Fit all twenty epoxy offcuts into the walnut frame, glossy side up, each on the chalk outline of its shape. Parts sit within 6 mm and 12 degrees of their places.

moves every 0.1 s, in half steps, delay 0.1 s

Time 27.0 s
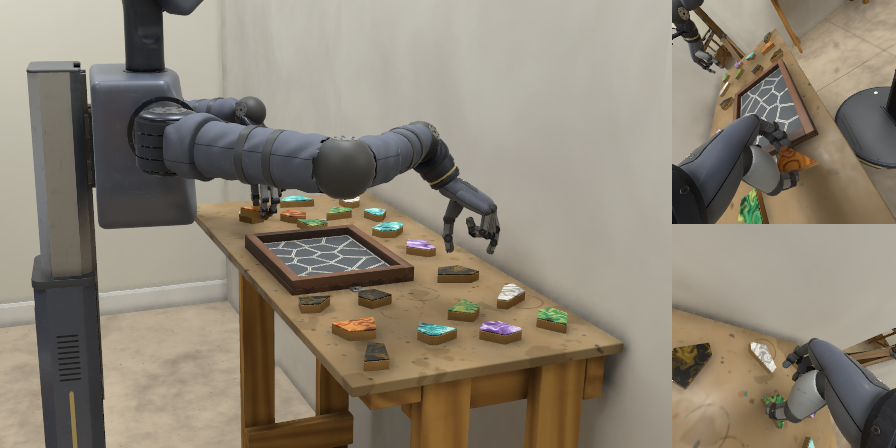C516 R565626659499600500600501492037t515510625i515582626m506544574r490540566l479539559e505574588 L461635756497600506453493588037t515481624i524429625m506428625r490458558l478459553e385594815

R528516509500516500500t500502500i500497500m501500500r499500500l500500501 L520494477502522501500
R531518508498518499500i500498500l500500501 L520494477502522501500
R529518507498518499500t500499500m500500501r500500501l500500501 L518492476502524501500
R526516508500518500500t500503499i500495499m500500499r500500499l500500499 L517492478503524502500
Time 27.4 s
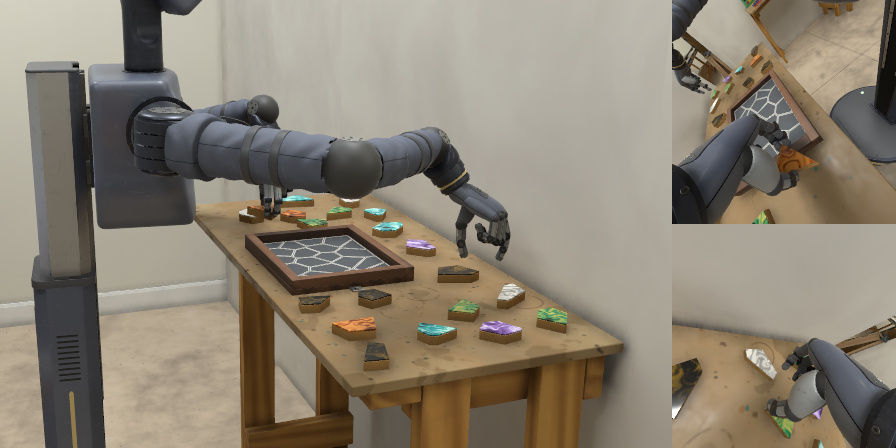C516 R572630661500600500597500477032t515514625i515578626m507544574r490540566l479539560e509576596 L465633750498600507470492595037t515481624i524429625m506428625r490458558l478459553e401606812

R532522509501522498500t500502500i500500499m499500500r501500500l501500500e516504542 L529494471504534501500
R549538513501530498500t500504500i500497500r500500499l500500499 L554498459507556500500
R558550514500532500500t500501500i500503500m500500501r500500501l500500501 L577500450510578499500e667532441
R543550512500524500500 L598502455514590497500e667478448
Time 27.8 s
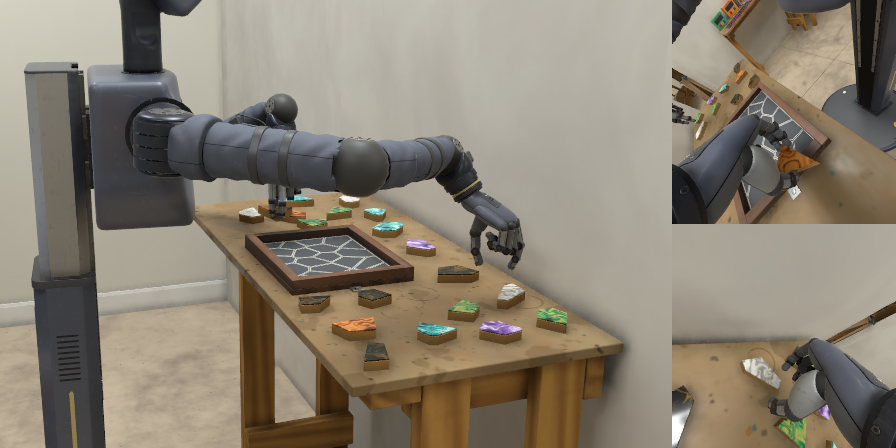C516 R580637664500600500591500459029t515516624i515576625m506544574r490540566l479539559e513579609 L474632743501599512503488599037t515481624i524429625m506428625r490458558l478459553e428615804

R521536504500514500500t500499500i500502500 L604506466513594494500e651430461
R504516501 L604508481512592493500e629410466
R498502499r500500499 L600510494508584491500e604412463
L587514503507570490500e575426466
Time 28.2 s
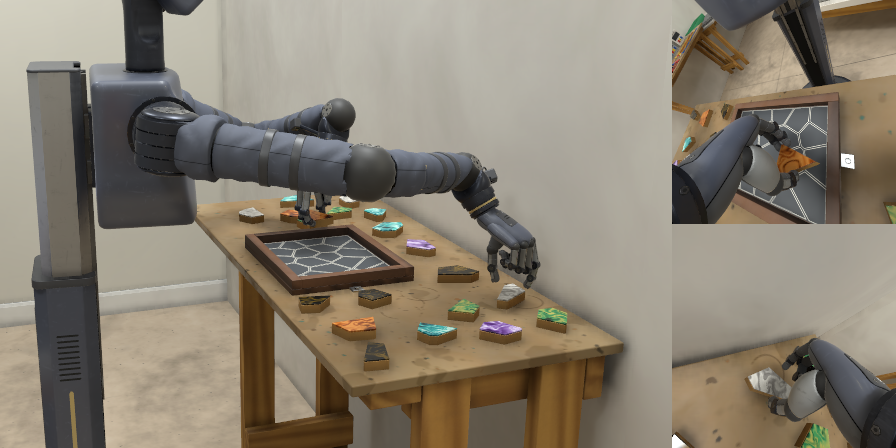C516 R585643665499600500587501451030t515516624i515578625m506544574r490540567l478539560e514581613 L494634737512598517558479579037t515481624i524429625m506428625r490458558l478459553e451604797

L568516507504552493500e552442472
L540512505502532494500t499493499m501503499r500499499e527466484
L518506502501516496500e512482493
L504502501e503492499
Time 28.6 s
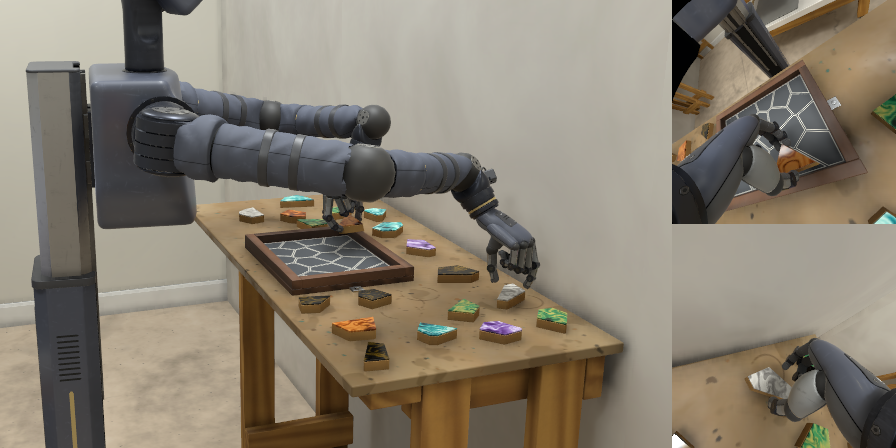C516 R585643665500600500587501451030t515515624i515578625m506544574r490540566l478539560e514581613 L509637738523596513584474548037t515481624i524429625m506428625r490458557l478459553e463590791

L502500501
hold
hold
R500510500t500505500i500495500 L498508499
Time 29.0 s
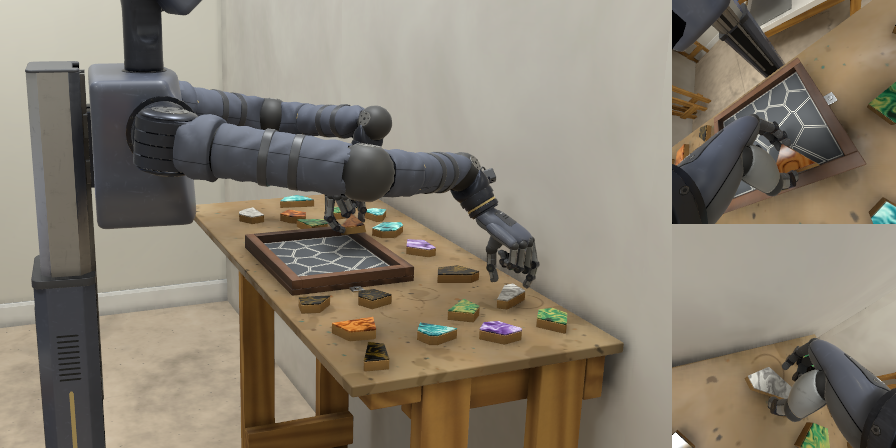C516 R585643665500600500587500451030t515515624i515578625m506544574r490540566l478539560e514581613 L510637738524596513584473547037t514480624i524429625m506427625r490458557l478459552e463590791

R500522500 L497516498501498498500
R500528500t500505500 L497526498
R500524500t500504500i500496500 L498528499
R500516500t500504500i500496500 L498524499t501493499
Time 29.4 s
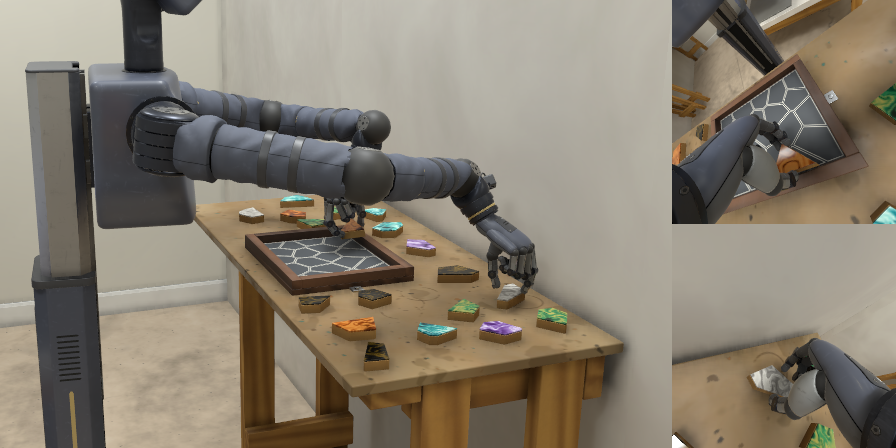C516 R585648665500600500587501451023t515520624i515573625m506544574r490540566l478539560e513584614 L509641738524596514583472548037t514480624i524429625m506427625r490458557l478459552e463592791

Rt500504500i500496500 L500514500
R498502499t500501500i500499500 L500506500
Rt500503499i500497499m500500499l500500499
Rt500506499i500494499m500500497r500500497l501500497
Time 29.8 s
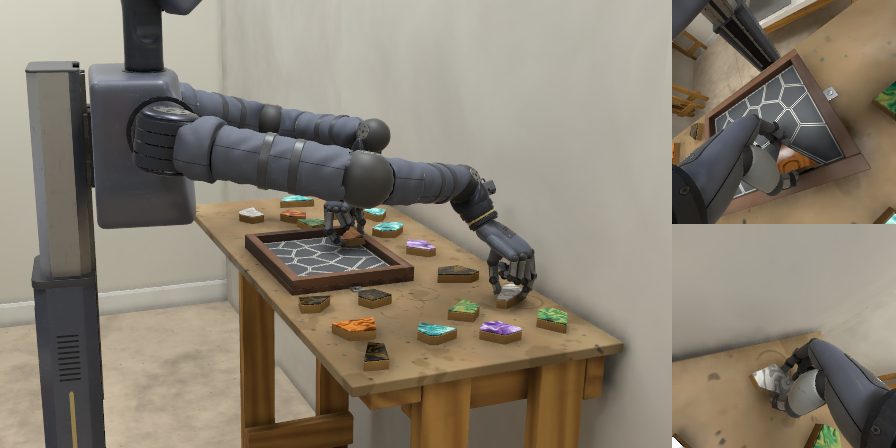C516 R585649665500600500587500451020t515522625i515571625m506544574r490540566l478539560e513584614 L509644738524596514583472548037t514481624i524429625m506427625r490458557l478459552e463593791

hold
R499496502t500506499i501494499m500500497r500500497 Lt501494499i500503499m500503499
R492482504t500507499i501494499m500500497r500500497l500500497 Lt500498500i500501500m500501500
R481462514i501493499m500500497 L500498500t500501500i500499500m500499500
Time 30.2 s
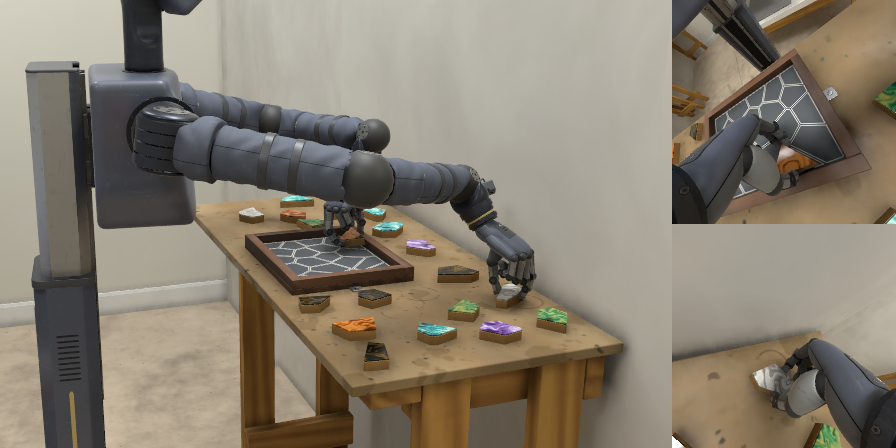C516 R584648665500600500587500451019t515523624i515570625m507544570r490540562l479539557e513584614 L509644738524596514583472548038t515481624i524429625m506427625r490458557l478459552e463593791

R456440531m500500497r500500497 L500492500t500502500i500498500m500498500
R429430549m500500497r500501497l501501498 L497484501t500503500i500496500m500496500
R406444565500502500500m500500497e503472509 L497470501t500504500i499495500m500495500
R392464575e505482525 L498460503500498500500t500510500i500488500m500489500r500500503l501502502
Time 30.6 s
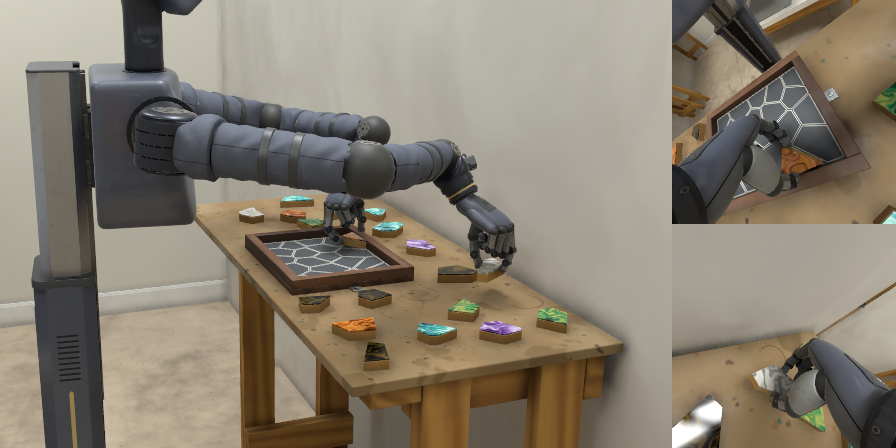C516 R573636672500600501587500451019t515523624i515570625m507544567r490540559l479540554e514580613 L509642737524596514583472548043t514483624i524426625m506424625r490458557l478459552e463593791

R387482579m500501498r500501499l500501499e507492540 L494460513499488502500r500500504l501502503
R387496579 L488470528497472505500r500501503l501502503
R385504579499502502500 L478484555493446507500t501502500r500501502l501501503
R385508579t501508499i501493499r499501499l500500499e503488574 L466496580489424509500r500502505l500500502e415498570
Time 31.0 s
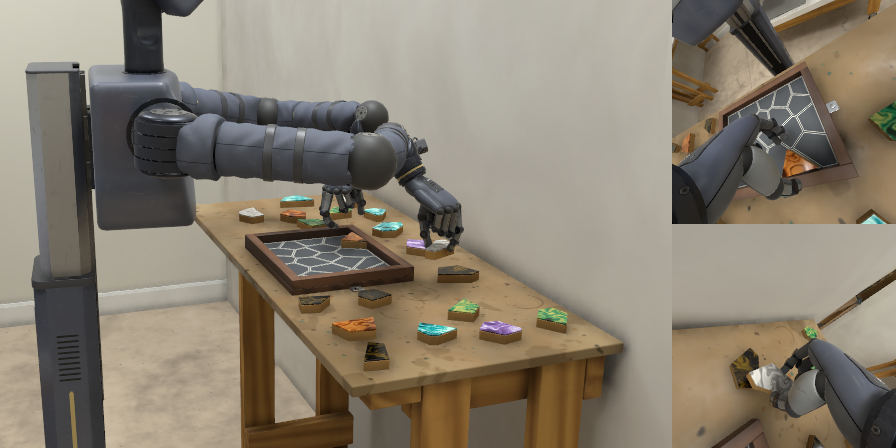C516 R547633691500600501586500450018t515524624i515569625m507545565r490541558l479541553e515579623 L507634744518597516572476565063t514492624i524415625m506415625r490458561l479461556e457590797

R390512578e501456585 L455504597485408512500r500502504l500500502
R397514571e497456587 L452510605482400509500l500500502
R415518556e491482575 L452520605479400506500r500500502
R436518542500502500500 L453524599480406501500l500500502
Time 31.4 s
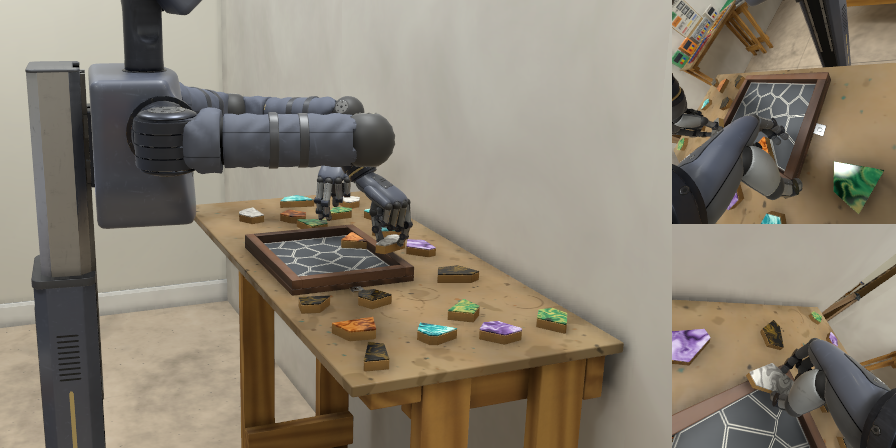C516 R525637706500600500586500449018t515524625i515570626m507545565r490542557l478541552e514572641 L496636765502600510512490599063t515492625i524415625m506415625r490460565l479462558e430590813

R463516523 L461526580484422499500
R483510511 L472524560489442498500
R496506502501500503500 L484522535494464498500
R500502500 L492514516497482501500
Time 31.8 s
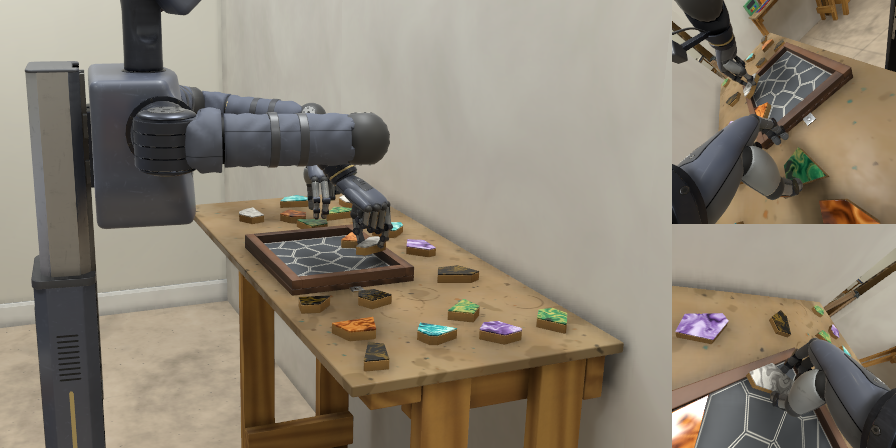C516 R520639709501600500586500449018t515524625i515570626m507545565r490542557l478541552e513574645 L490641778500600501469499595063t515492625i524415625m506415625r490460566l478461560e411587818

L497508505
L499504502500500500500
hold
L500498500
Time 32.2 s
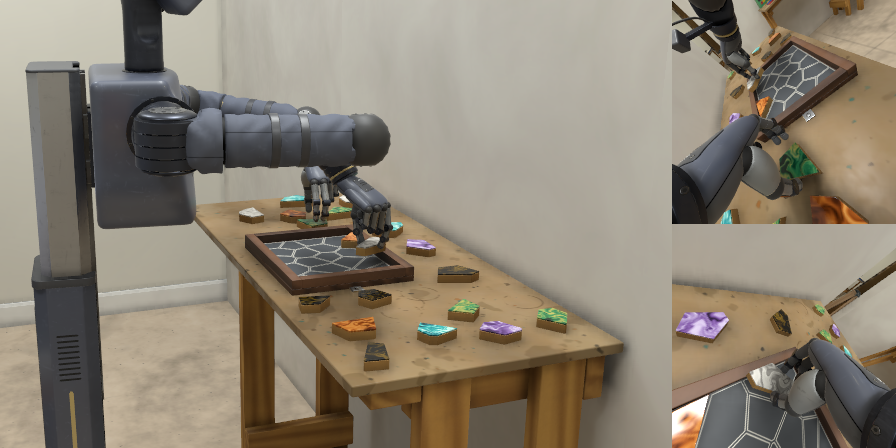C516 R520639709500600500586500449018t515524625i515570626m507545565r490542557l478541552e513574645 L489643779500600500464500593063t515492625i524415625m506415625r490460566l478461560e408587818

hold
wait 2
L501498498
hold
hold
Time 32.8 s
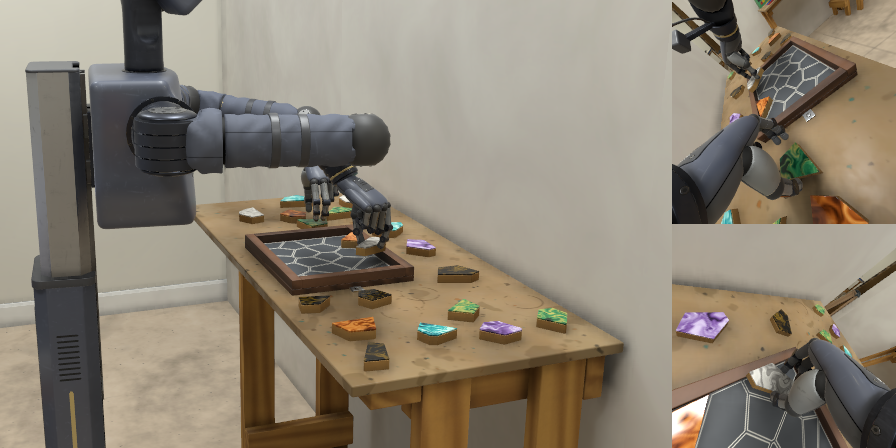C516 R520639709500600500586500449018t515524625i515570626m507545565r490542557l478541552e513574645 L489643779500600500465500594063t515492625i524415625m506415625r490460566l478461560e408587818

hold
Li499498500m500501500
Lt500505500i498493501m499511498
Lt500512500i495487500m499533479
Lt500517499i494483499m500539461
Lt500516498i494488498m501528455
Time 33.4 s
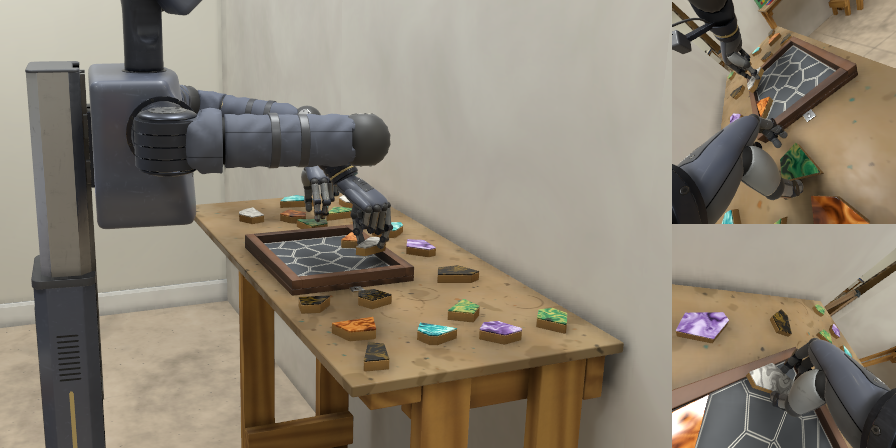C516 R520639709500600500586500449018t515524625i515570626m507545565r490542557l478541552e513574645 L490642779500600500465500594064t515497625i522408626m505429621r490460566l478461560e408587818

Li496493498
Lt500504499
Li499497499m500500496
Lm500500498
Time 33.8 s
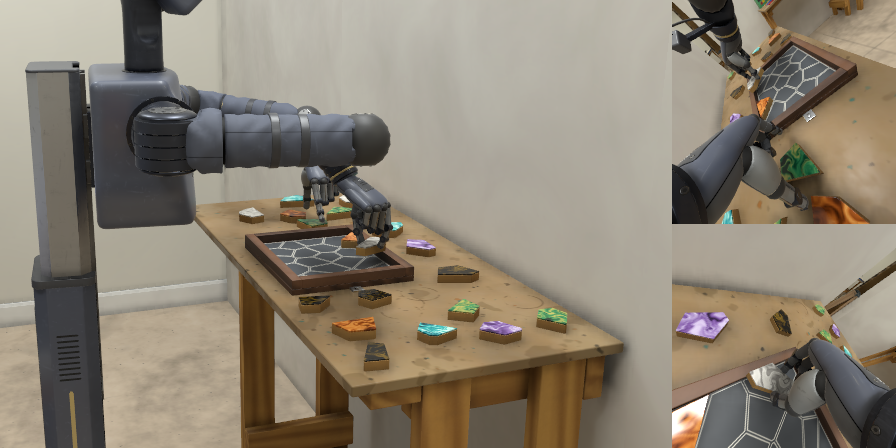C516 R520639709500600500586500449018t515524625i515570626m507545565r490542557l478541552e513574645 L490642779500600500465500594070t515512623i516398625m506456576r490460566l478461560e408587818

hold
hold
hold
R499504497 L500508500t500488502i499506502
R497510493500498500500 L500516500t500483502i499511502
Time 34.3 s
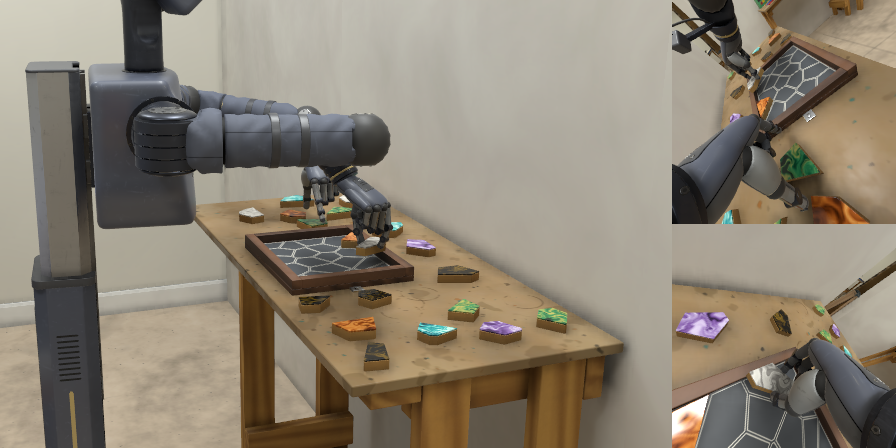C516 R520639709500600500586500449018t515524625i515570626m507545565r490542557l478541552e513575645 L490643779500600500465500594072t515512623i516395624m506456574r490460566l478461560e408587818

R497516493 L500522500i500512501
R499520494 L498522499500498500500t500489500i500511500
R498522496 L498520499t500498499i500509499
R498520499 L500514500t500496500i500504500
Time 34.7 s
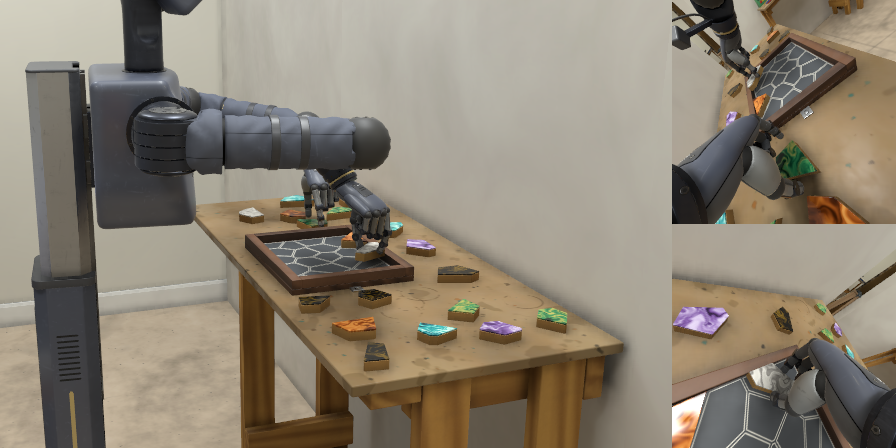C516 R520643708500600500586500449018t515524625i515570626m507545565r490542557l478541552e514577645 L489647779500600500464500593046t515494625i515409625m506456574r490460566l478461560e408588818

R500514500 L500510500t500497500i500505500
R500508500 Lt500495500m500500499r500500499
Lt500498500m499500500r500500499
Rt502507498 Lt500497500i500504500m500500499
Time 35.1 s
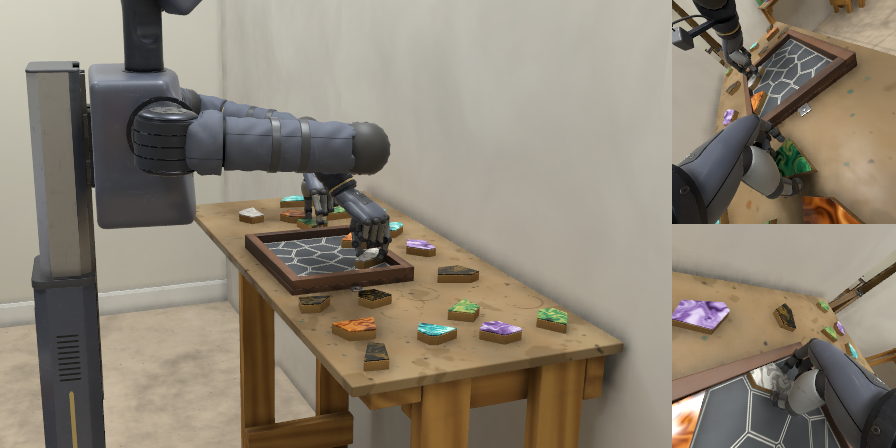C516 R520646708500600500586500449018t515524625i515570626m507545565r490542557l478541552e513578645 L489649779500600500464500593040t515490625i515415625m506456574r490460566l478461560e408589818

Lt500501500i500501500m500500501r500500501
L500500500r500500501
Rt500505499i500494499 Lt500498500i500504500
Rt500502500i500498500 Lt500496500i500505500
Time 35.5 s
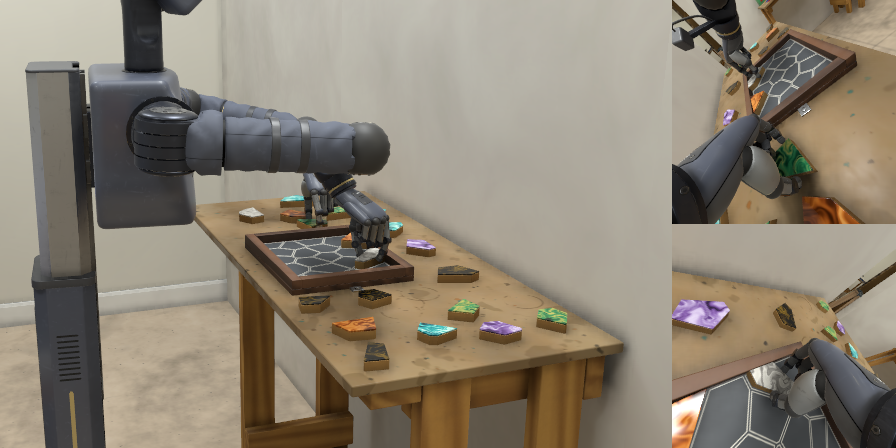C516 R520646708500600500586500449018t516524624i515570626m507545565r490542557l478541552e513578645 L489649779500600500464500593039t515490625i515417625m506456575r490460566l478461560e408589818

Rt500499500i500501500 Li500505500
Rt500498500i501502500 Lt500496500i500505500
Rt500497500i501504500 Lt500496500i500505500
Rt500496500i500504500 Lt500499500i500502500m500500499
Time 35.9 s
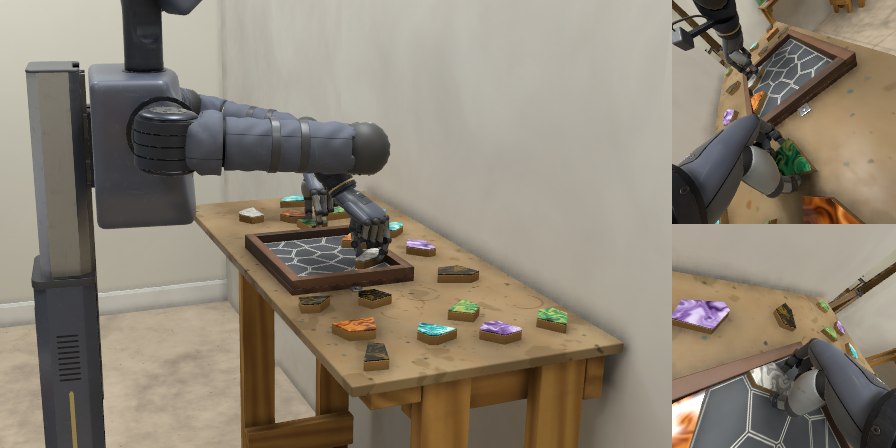C516 R519646708500600500586500449021t516522624i516571626m507545565r490542557l478541552e513578645 L489649779500600500464500593033t515487625i515422626m506456575r490460566l478461560e408589818

Rt500494500i500505500m500499504r500498503l500499503 Lt501494499i501506499m500500497r500500498l501499498
Rt499496500m500500506r501497504 Lt501493499r500500497
Ri499502500m500500506r500499506 Lt501491499i501508499m500500497l501499497
Rm500500505l501498503 Lt500492499m500500497r500500497
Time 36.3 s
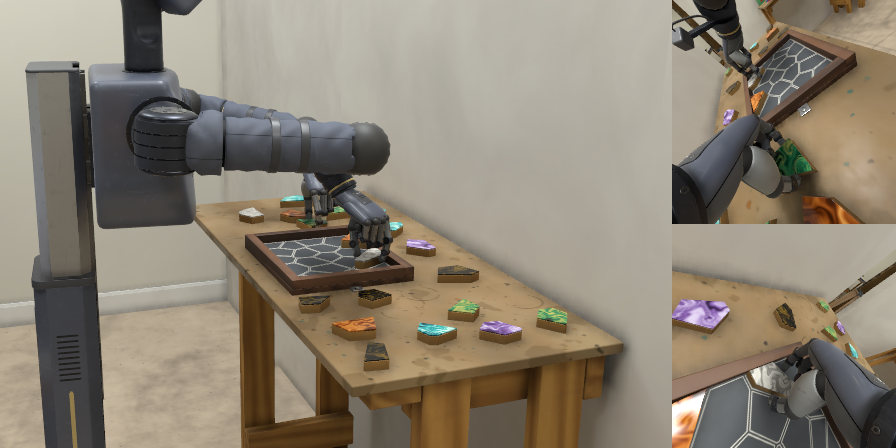C516 R519646708500600500586500449028t515517624i516577626m507544569r490540561l478540555e513578645 L489649779500600500464500593031t515486624i515423625m506456572r490460564l479461558e408589818

R500498500m500499504r500501503l501498503 Lm500500497r500500497l500500498
R500492500r500500502 Lm500500497r500500497l500500498
R501482498r500500502l500500502 Lm500500497r500500497l500500498
R502466494
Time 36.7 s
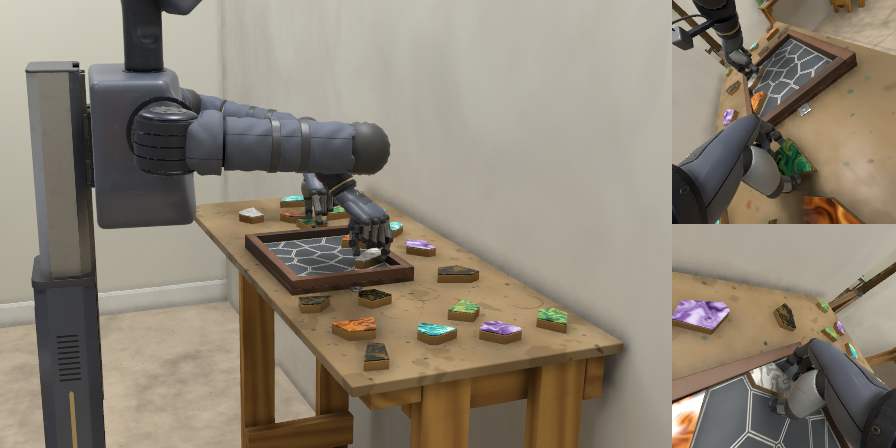C516 R520644708500600500586500449028t515517624i515577626m507543574r490540565l479538558e514577644 L489649779500600500464500593031t515486624i515423625m506456568r490460561l479460555e408589818

R503454488500498500500 Lm500500497r500499498l500499498
R511456462500494500500l500501501e507464457 L500496500e500500500
R523466433500490500500e509448429 L501490496500502500500e502494501
R532482401500488500500e505444395 L507466483502508501500m500499499r500499499l500499499
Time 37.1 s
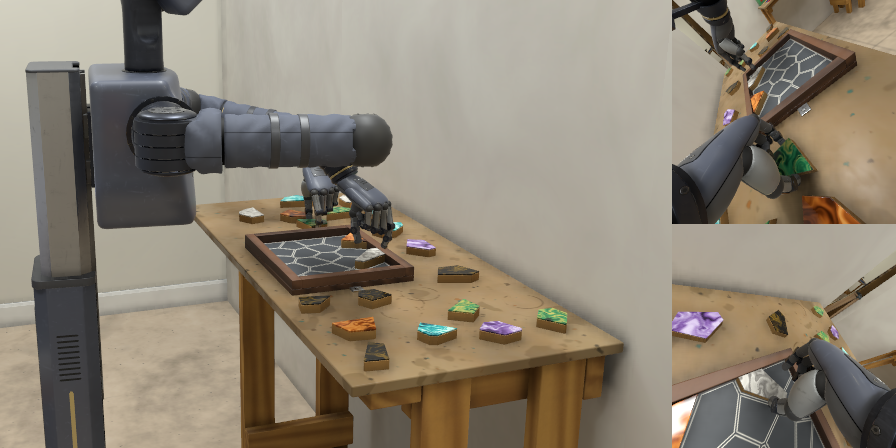C516 R521637705500600500587500451028t515517624i515577626m507543574r490540566l478538559e514573640 L489649779500600500464500593031t515486624i515423625m506456565r490459559l478459553e408589818

R537492380500486500500e497464371 L514440464503516502500
R536498367500484500500e485484353 L530426433506528502500
R531500367500482500500e470486347 L539428408508542503500
R524502367500482500500e453498344 L547452394509550504500
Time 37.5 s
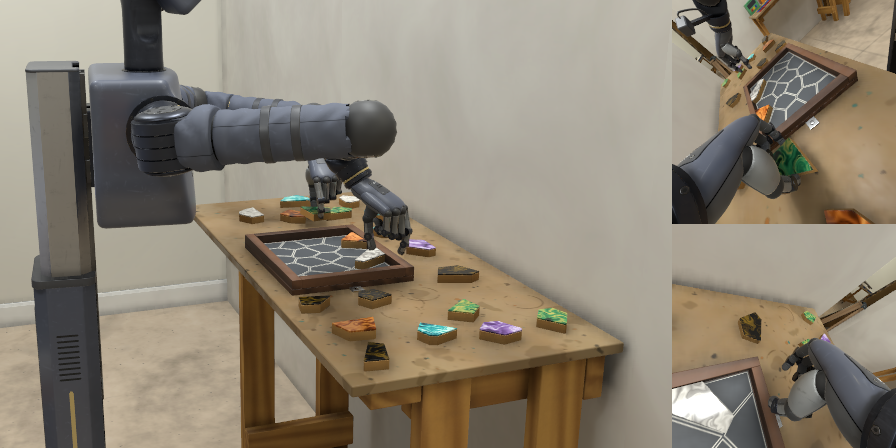C516 R528634681500600500592500460028t515517624i515577626m507543574r490540566l478539559e514565614 L493638772499600502475498597032t515486624i515423625m506455564r490458558l478459552e415588817

R518502368500482500500e436510347 L550478389511552505500
R508502369499484502500 L550492385512552503500
R499500367500484500500 L547496382512552501500
R491500366498484499500 L546500384512552501500
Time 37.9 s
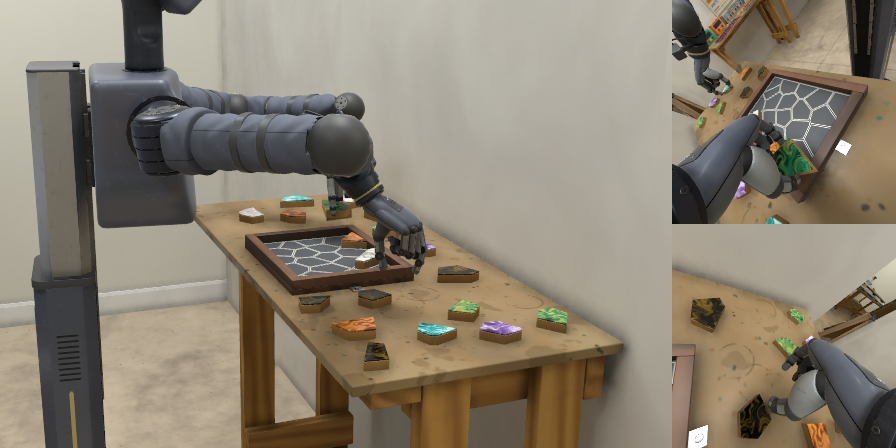C516 R532635653500600501596501473028t515517624i515577626m507543574r490540566l478539559e500565581 L503632749499599511513490599032t515486624i515423625m506455564r490458558l478458552e444591807

R483500366498482499500 L548500385513552499500e614490401
R476506366500482500500 L548504385512552496500e604484391
R470512369500484500500 L545506386511552495500e589486384
R465518373500484500500 L543512389509550494500e577488378
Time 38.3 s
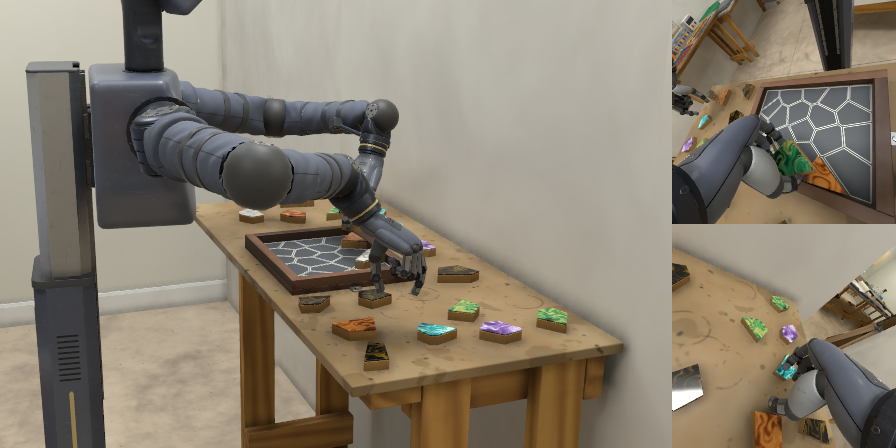C516 R528635625500600500599500486028t515517624i515577626m507543574r490540566l478539559e471571555 L513632725505598519549481585032t515486624i515423625m506455564r490458558l478458552e468589785

R462524381500484500500 L540516397509548494500e559490379
R467528401500488500500e370530483 L534518417508540496500e542490394
R475528426497492501500 L525518437505530496500e526494418
R486520457497494501500 L516516465502518497500e513498451
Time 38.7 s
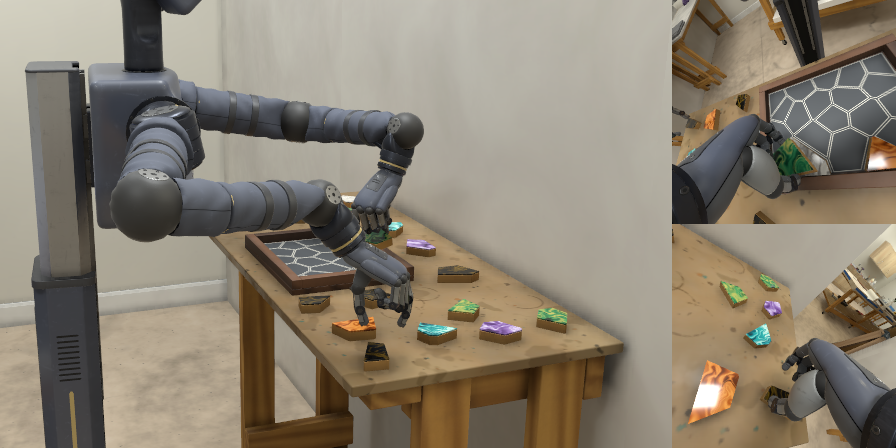C516 R521640600500600501600500497028t515517624i515577626m507543574r490540566l478539559e438579546 L522635703515596522574474562032t515486624i515423625m506455564r490458558l478458552e482587760

R492514480 L508510484
R497508493 L505504496499502497500
R498502499500500500500 L501502498
hold
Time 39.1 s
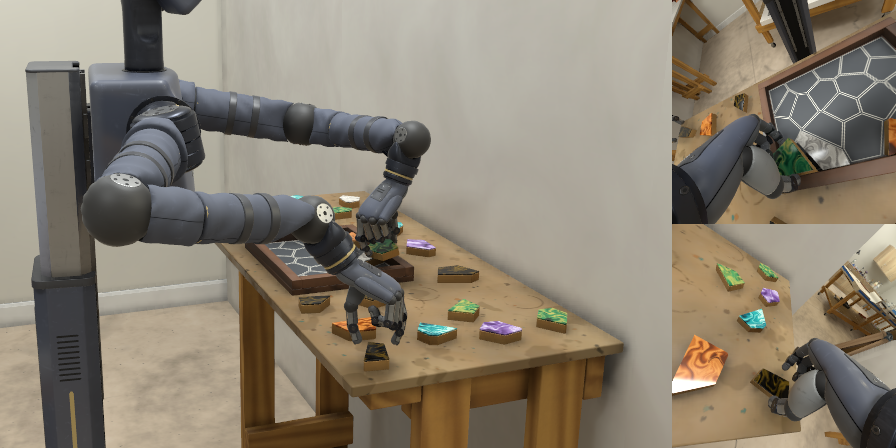C516 R519643593500600500600500500028t515517624i515577626m507543574r490540566l478539559e431580546 L525637698518596522579472555032t515486624i515423625m506455564r490458558l478458552e483587753

hold
hold
hold
L499500502
L496500502t501493500i500508499r500499499
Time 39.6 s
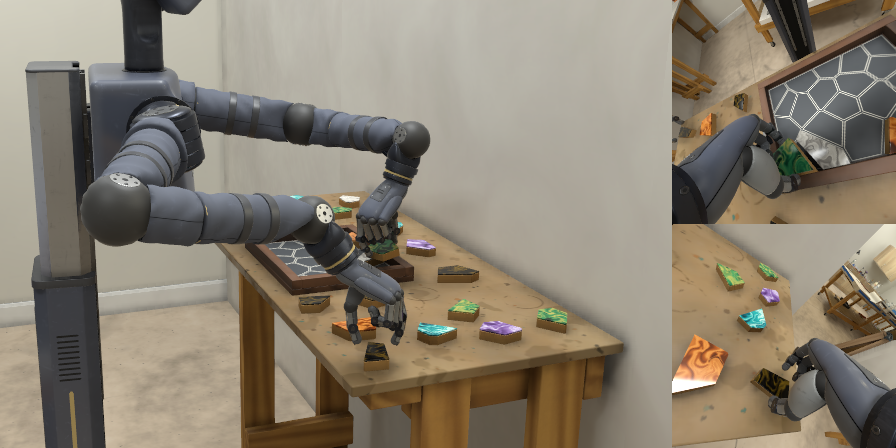C516 R519643593500600500600500500028t515517624i515577626m507543574r490540566l478539559e431580546 L525638698519596522579472555032t515486624i515423625m506455564r490458558l478458552e483587753

hold
hold
hold
R500512500t500505500i500494500 L498508496
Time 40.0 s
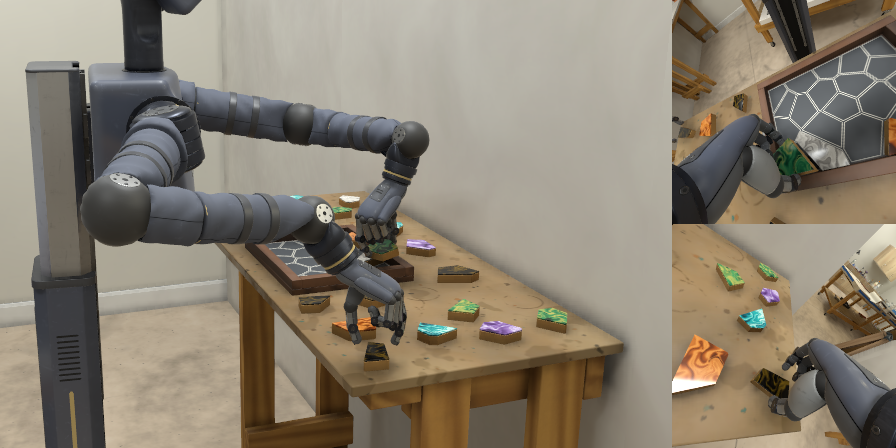C516 R519643593500600500600500500028t515517624i515577626m507543574r490540566l478539559e431580546 L524638698519596522579472555032t516486625i515423625m506455564r490458557l478458552e483587753

R500524500 L496516492
R500526500t500505500i500494500 L498526496
R500522500t500504500i500493500 L503528502
R500514500t500504500i500493500 L504524505
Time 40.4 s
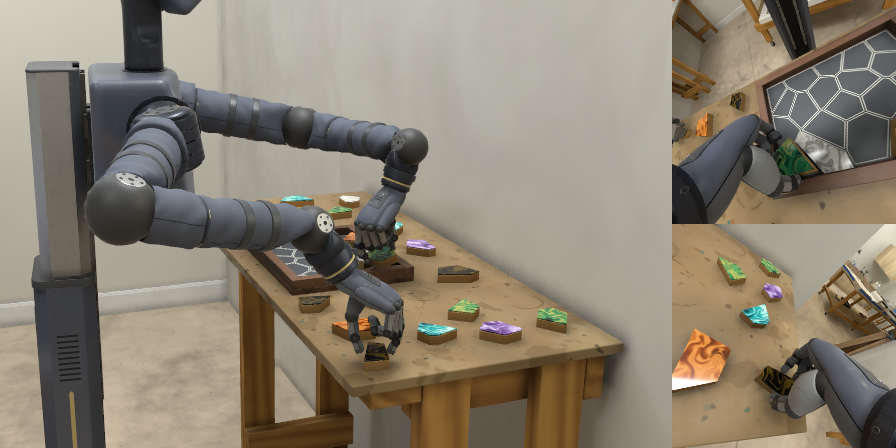C516 R519648593500600500600500500021t515522624i515571626m507543574r490540566l478539559e432579546 L524642697519596522579472555032t516486625i515423625m506455564r490458557l478458552e483589753

R500508500t500504500i500493500 L502514504
Rt500503500i501496499 L501506503
Rt500507498i501492497m500500498r500500498l501500498
Rm500500497r500500497
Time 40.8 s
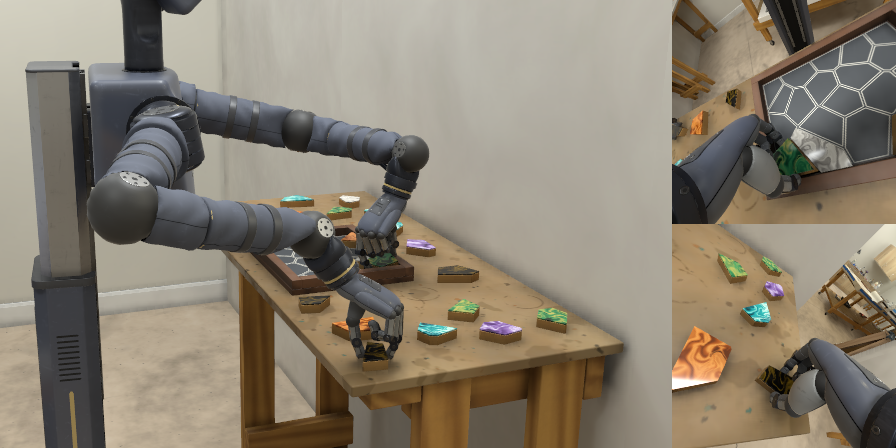C516 R519649593500600500600500500018t515523625i515568626m507543574r490540565l478539559e433579546 L525645698519596522579472555032t516486625i515423625m506455564r490458557l478458552e483591753

Rt500509498i501490498l501500497
R499496502m500500497r500500497 Lt500494499i501506499
R501482510500498500500i501491499m500500497r500500497l501500498 Lt500498500i500502500
R502462523500492500500t501509499m500500497l500500498 Lt500501500i500499500
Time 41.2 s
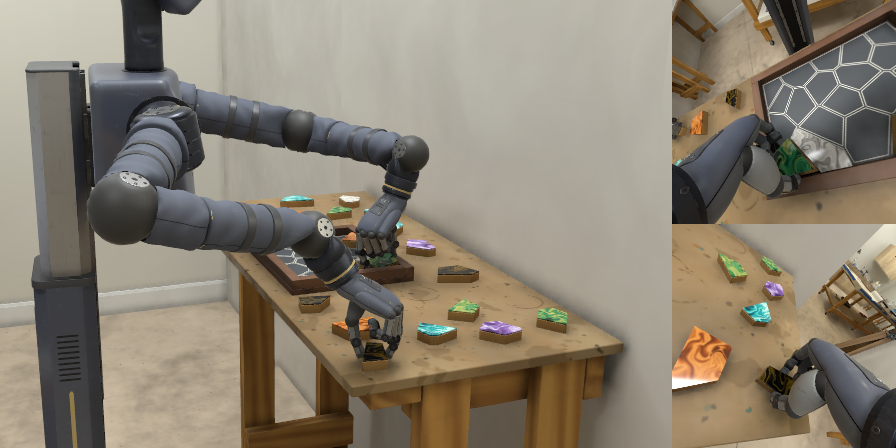C516 R519648594500600500600500500017t515523624i515567626m507544570r490540562l479539556e433579546 L525645698519596522579472555032t516486624i515423625m506455564r490458557l478458552e483591753

R506442552500482500500m500500497r500500497l500500498e522500500 L500490500t500502500i500498500
R511432584500472500500e549498502 L499478502t500503500i500497500
R513444610500462500500m500500497r500501498l500501498 L498462503500498500500t500504500i500497500
R512464623500456500500 L497450512500496500500t500502500i500496500m500501504r500501502l501502502
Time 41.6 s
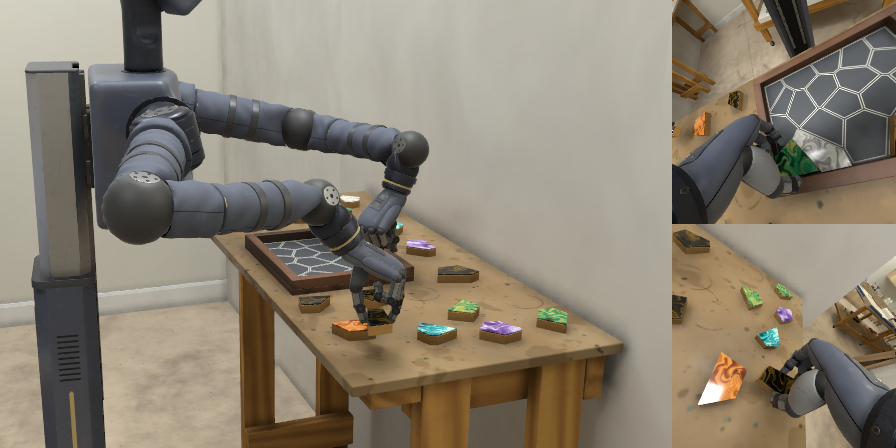C516 R521636610500600500598500519017t515523625i515567626m507544566r490540559l479539554e443578546 L524640698519596522578472555037t515489625i514420625m506455564r490458557l478458552e483589753

R504482630500454500500 L487452537499490502500m500501507l500501503
R497494630500456500500m500501499r500501499l500501499 L478462565496482502500t500499500m500501507r500502506l501503504e481486576
R489498628500456500500 L468480594495472504500m500500505
R479498625500454500500 L460492618494466506500m500500503r500500504l501501503
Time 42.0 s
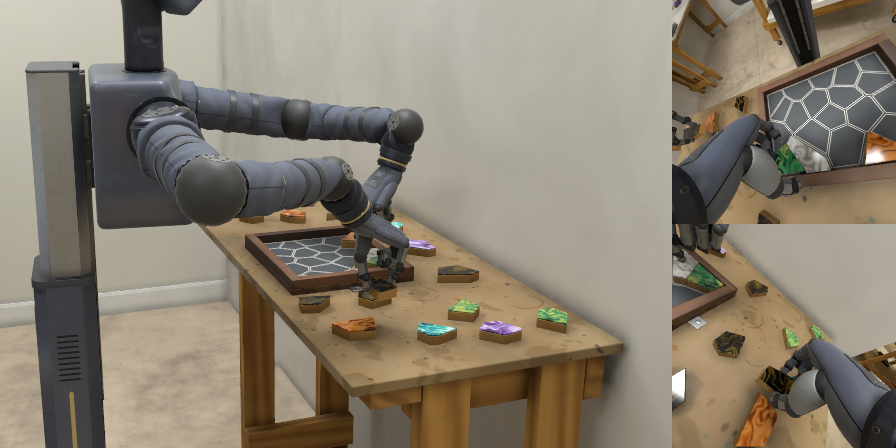C516 R521633637500600499586501551018t515523625i515567626m507544564r490542558l478541552e467572553 L520632710515596522571474565038t515490625i514418625m506457572r490460562l479461556e479586768

R468498623503454499500e594478553 L454500626492464504500m500500502r500500502
R459500619503456499500e592478561 L454500626492464504500r500500502
R450502615500456500500e589480572 L454500626493462503500m500500501l500500501e411502604
R442508613500454500500e588486580 L456500627493462503500r500500502l500500501e401498598
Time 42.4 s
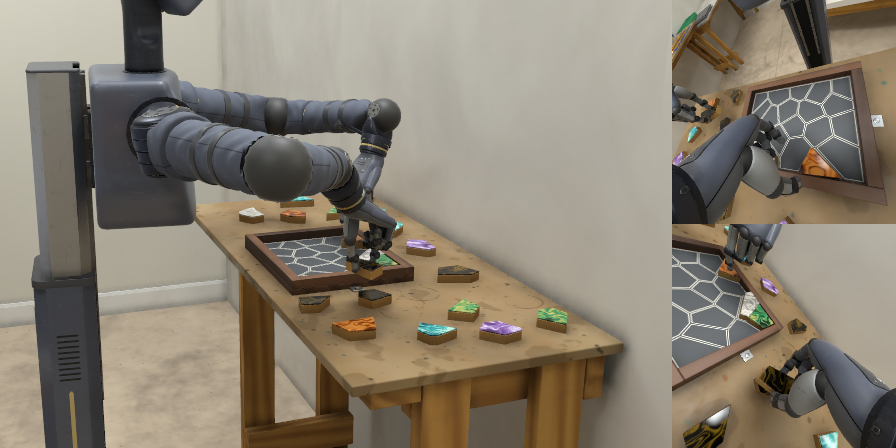C516 R514633660500600500568500574018t515523625i515567626m507545564r490542558l478541552e482569562 L512632734508598520554479582037t515489625i514418625m506457574r490460565l479461558e467589788

R438514608502456501500e579494587 L456500627493462503500l500500501e398498584
R436518599502460501500e571502588 L453502628491464503500e396496573
R446516582500468500500e558504579 L454500626492464502500
R457516560501474498500e540510563 L454500626493464500500
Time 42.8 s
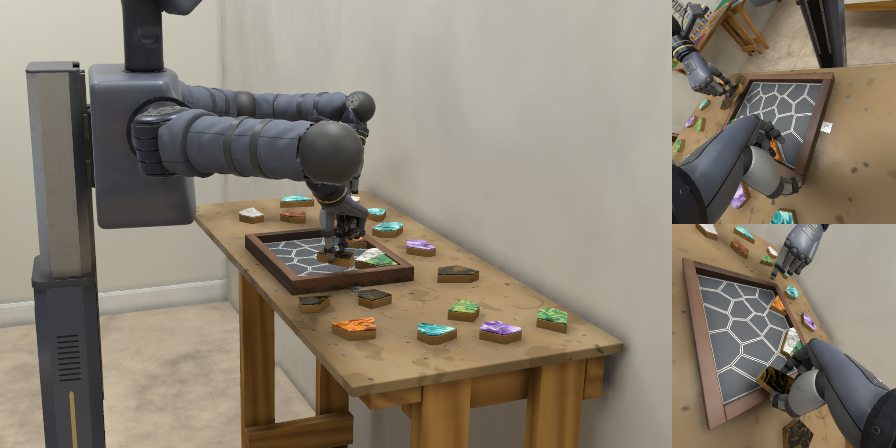C516 R501637682500600500542501591018t515523625i515567626m507545564r490542558l478541552e500567580 L502632761501599515529485594037t515489625i514418625m506457574r490460566l479461559e445588807

R474514535503484499500e521512540 L454498626493462500500
R487510516502492501500 L454500626493462500500
R495504504 L454500626494462498500
L454502626494464498500
